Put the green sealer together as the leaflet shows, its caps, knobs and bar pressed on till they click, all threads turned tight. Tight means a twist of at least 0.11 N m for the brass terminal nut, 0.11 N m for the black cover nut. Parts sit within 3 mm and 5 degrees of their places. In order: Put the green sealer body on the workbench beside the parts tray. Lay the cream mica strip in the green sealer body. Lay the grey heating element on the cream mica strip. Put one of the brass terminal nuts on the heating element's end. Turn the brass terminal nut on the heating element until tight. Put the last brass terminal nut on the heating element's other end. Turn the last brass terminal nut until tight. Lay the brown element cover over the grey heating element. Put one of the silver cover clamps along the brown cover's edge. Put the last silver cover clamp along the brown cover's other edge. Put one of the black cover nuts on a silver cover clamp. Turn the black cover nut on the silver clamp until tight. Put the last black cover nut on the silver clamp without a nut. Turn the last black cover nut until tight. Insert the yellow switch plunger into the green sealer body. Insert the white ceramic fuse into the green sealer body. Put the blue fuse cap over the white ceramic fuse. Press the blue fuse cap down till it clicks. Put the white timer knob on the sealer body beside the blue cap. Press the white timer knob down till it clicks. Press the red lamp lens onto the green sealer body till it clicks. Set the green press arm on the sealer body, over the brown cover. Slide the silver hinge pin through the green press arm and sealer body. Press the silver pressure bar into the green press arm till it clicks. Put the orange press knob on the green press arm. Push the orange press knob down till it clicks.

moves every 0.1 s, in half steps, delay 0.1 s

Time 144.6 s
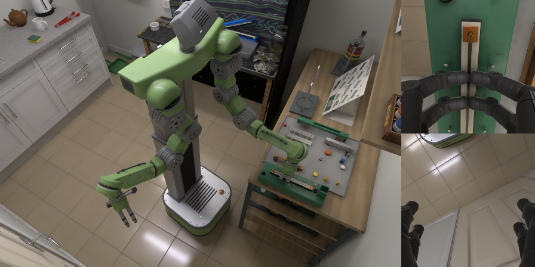C552 R400804367500600500556500417126t518426647i518574647m482574647r482426647e455765415 L602824420500600501549500587000t518508631i518493631m482493631r482508631e547764473

Lt500502500i500498500r500502500
Lt500503500i500497500m500497500r500503500
Lt500504500i500495500m500495500r500505500
hold
Lr500502500
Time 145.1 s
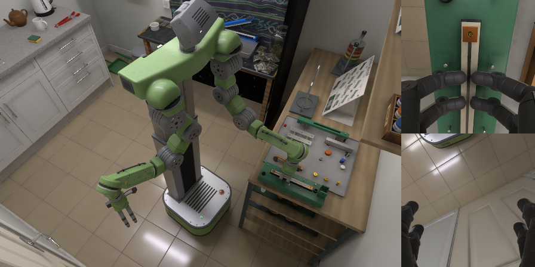C552 R400804367500600500556500417126t518426647i518574647m482574647r482426647e455765415 L602824420500600501549500587007t518512631i518488630m482489631r482512631e547764473

hold
hold
L499492503
L499484503
L498476501
L499474503
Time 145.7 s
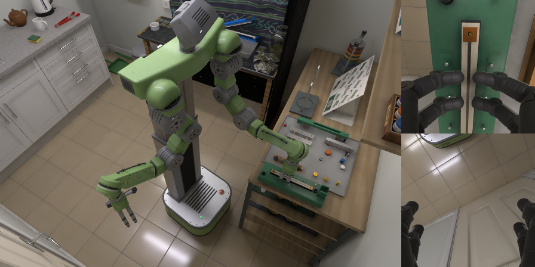C552 R400804367500600500556500417126t518426647i518574647m482574647r482426647e455765415 L602821420500600501549500587009t518512631i518487631m482487631r482513631e547764473

L499476503
L499480503
hold
hold
hold
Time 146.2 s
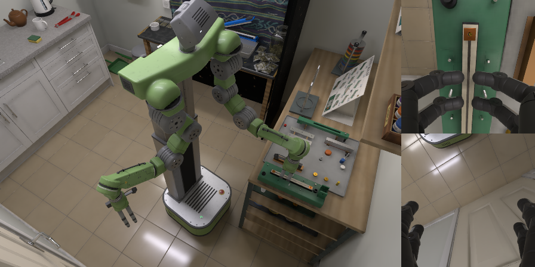C552 R400804367500600500556500417126t518426647i518574647m482574647r482426647e455765415 L602817420500600501548500587009t518512631i518487631m482487631r482513631e547762473

B501499496
B503495484
B507490467
B510484450
B512480438
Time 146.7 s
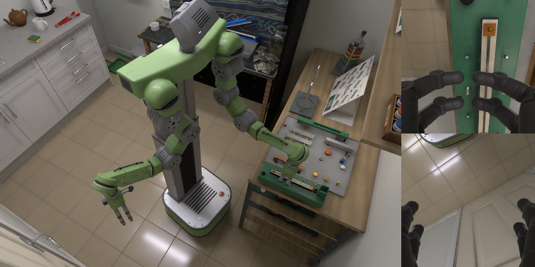C552 R391804370500600500549500413126t518426647i518574647m482574647r482426647e450765413 L597817406499600500556500583009t518512631i518487631m482487631r482513631e547762462

B513478431
B514478430
B513479435
B511482444
B508487458
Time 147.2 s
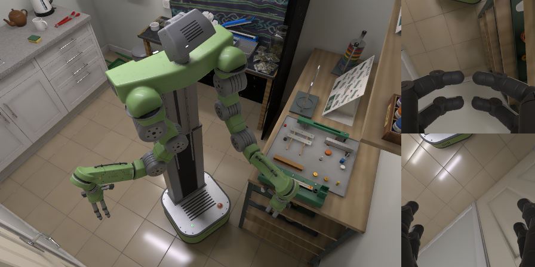C552 R367805378500600500527500404126t518426647i518574647m482574647r482426647e434765408 L575817365500600501574499568009t518512631i518487631m482487631r482513631e540762433

B504493475
B503497488
B507499485
B516498470
B524496452
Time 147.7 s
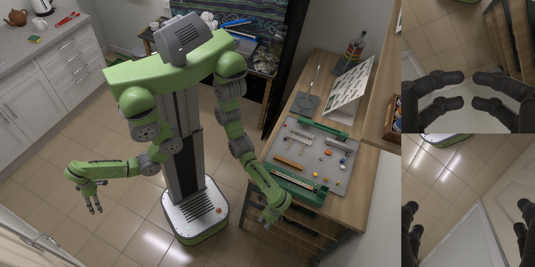C552 R361804385500600499518499402126t518426647i518574647m482574647r482426647e431765406 L568817354500600500579500561009t518512631i518487631m482487631r482513631e538762423

B531495440
B535494432
B536494431
B533494435
B527495445
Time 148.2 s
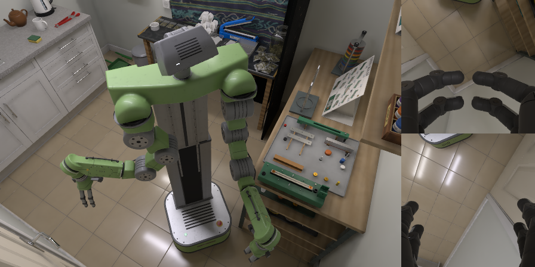C552 R353804394500600500493500400126t518426647i518574647m482574647r482426647e426765400 L546818313500600501592499540009t518512631i518487631m482487631r482513631e535762392

L500494509 B520496459
B512498476
hold
hold
hold
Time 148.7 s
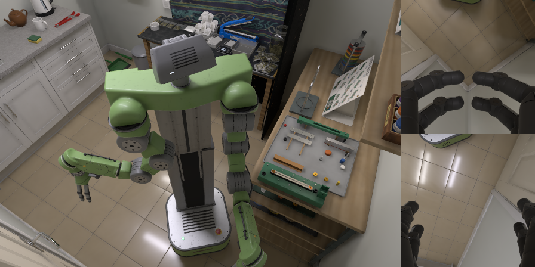C552 R351804398500600500487500401126t518426647i518574647m482574647r482426647e424765399 L538817305500600501594499534009t518512631i518487631m482487631r482513631e532762381

hold
hold
hold
hold
hold
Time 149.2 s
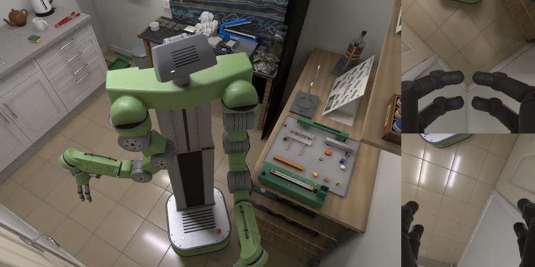C552 R351804398500600500487500401126t518426647i518574647m482574647r482426647e424765399 L539817305500600501594500534009t518512631i518487631m482487631r482513631e532762381

hold
hold
L504494505
L510488506500498500500t500501500m500499500r500501500
L523484516500496500500
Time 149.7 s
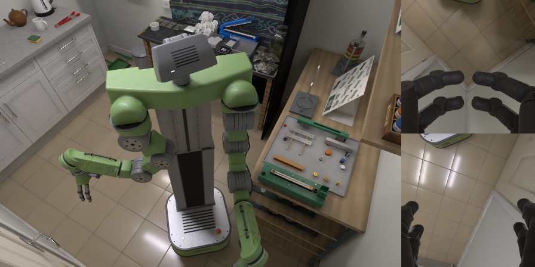C552 R351804398500600500487500401126t518426647i518574647m482574647r482426647e424765398 L540816306500600501594500534009t518512631i518487631m482487631r482513631e532762381

L538484528500494500500t500502500i500498500m500498500r500502500
L563486543500488500500
L582488556500484500500t500502500i500497500m500498500r500502500
L598490566500482500500t500502500m500498500r500502500
L605492571500482500500t500502500i500498500m500498500r500502500
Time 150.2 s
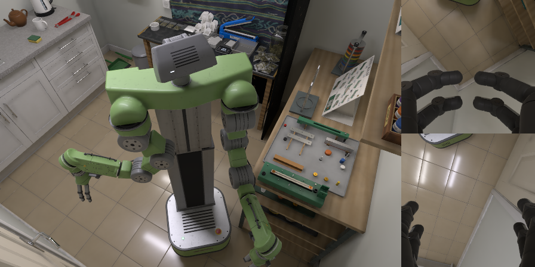C552 R351804398500600500487500401126t518426647i518574647m482574647r482426647e424765398 L556813317500600500590500544014t518515631i518485631m482485631r482515631e536763390

L610492571500482500500t500503500i500497500m500497500r500503500
L611490573502480499500i500498500
L610490576502480499500t500503500i500497500m500497500r500503500
L608492577501480497500
L605492580501480497500t500503500i500497500m500497500r500503500
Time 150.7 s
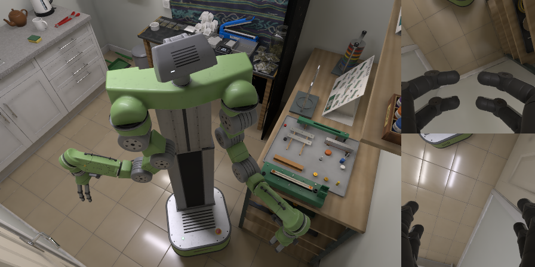C552 R351804398500600500487500401126t518426647i518574647m482574647r482426647e424765398 L587810338499600500579501561022t518519631i518481631m482481631r482519631e542763398

L603492586501480497500t500502500i500498500m500498500e526504516
L599492590502480499500t500503500i500497500m500497500r500503500e526504516
L594490593502480499500i500498500m500498500e528502516
L593490595501480497500i500498500
L592490598501480497500
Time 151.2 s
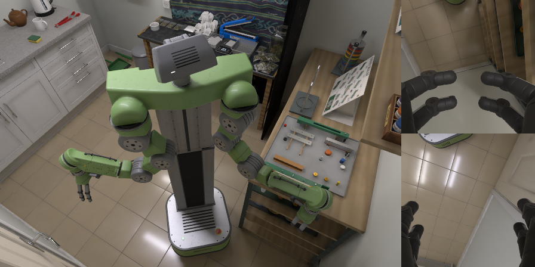C552 R351804398500600500487500401126t518426647i518574647m482574647r482426647e424766398 L609808359499600500569501573028t518522631i518478631m482478631r482522631e549763403

L590492599502480499500
L592490598502480499500
L592492598501480497500
L592492598501480497500
L589494597502480499500
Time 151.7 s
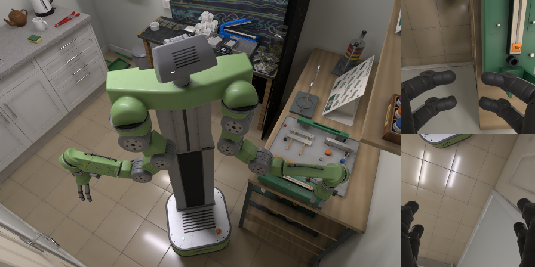C552 R351804398500600500487500401126t518426647i518574647m482574647r482426647e424766398 L633807385499600500554501584029t518522631i518477631m482478631r482522631e561761407

L589496597502480499500
L588504595501480497500
L587512593501480497500
L582526587501482497500
L572536576501484497500
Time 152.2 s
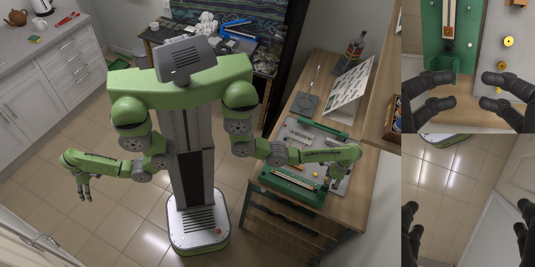C552 R351804398500600500487500401126t518426647i518574647m482574647r482426647e424766398 L657811411499600499538501593029t518522631i518477631m482478631r482522631e579755414

L558542561501488497500
L545542547501490497500
L528532531
L515520517501496497500
L507508505
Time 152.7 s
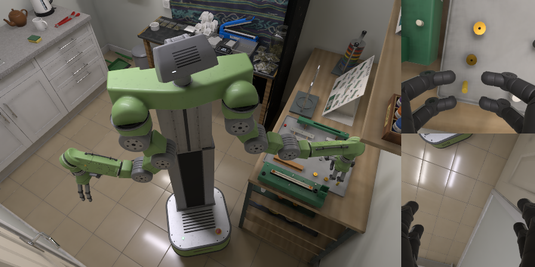C552 R352804399500600500487500401126t518426647i518574647m482574647r482426647e424766398 L665819421499600499531501595029t518522631i518477631m482478631r482522631e589752419

hold
hold
hold
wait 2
L497498499
L496498495
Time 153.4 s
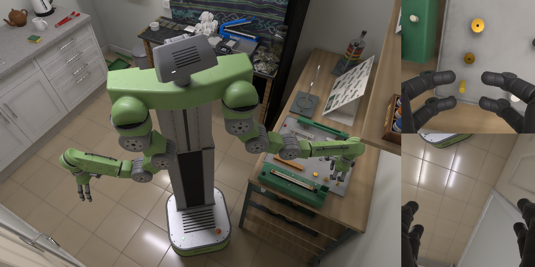C552 R352804398500600500487500401126t518426647i518574647m482574647r482426647e424766398 L666819421500600500531500595029t518522631i518477631m482478631r482522631e589752419

hold
hold
hold
L498504501
L496512502
L497526504
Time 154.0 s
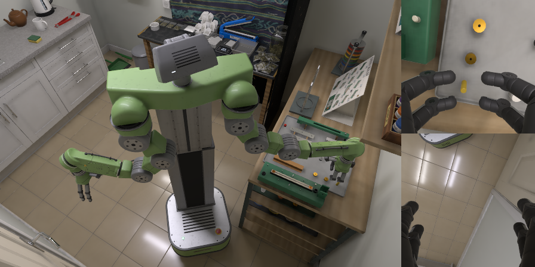C552 R351804398500600500487500401126t518426647i518574647m482574647r482426647e424766398 L665820420499600500531500595029t518522631i518477631m482478631r482522631e589752418

L499534503
L499540503
L499536503
L496528502
L498516501
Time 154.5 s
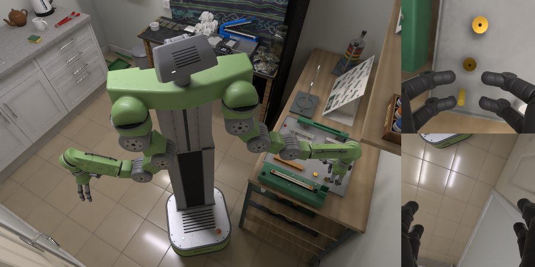C552 R352804398500600500487500401126t518426647i518574647m482574647r482426647e424766398 L665829421499600500531501595029t518522631i518477631m482478631r482522631e590753419

L498506501
hold
hold
hold
L497502499
L497508499
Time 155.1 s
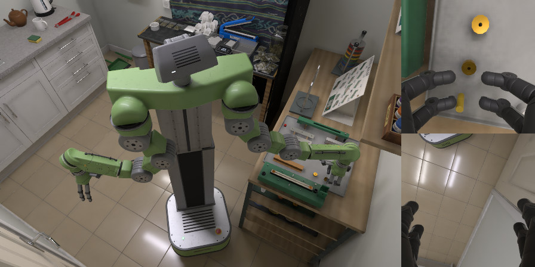C552 R351804398500600500487500401126t518426647i518574647m482574647r482426647e424766398 L665831421500600500531500595029t518522631i518477631m482478631r482522631e590753419

L498514501
L498518501
L498520501502500499500
L496518502
L498512501
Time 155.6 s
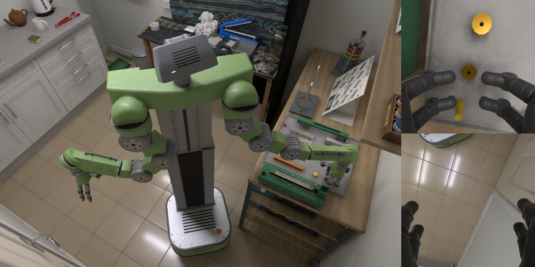C552 R352804398500600500487500401126t518426647i518574647m482574647r482426647e424766398 L665836421500600500531500595029t518522631i518477631m482478631r482522631e591752419

L498508501
hold
hold
hold
Lt500494500i500505500m500506500r500494500
hold
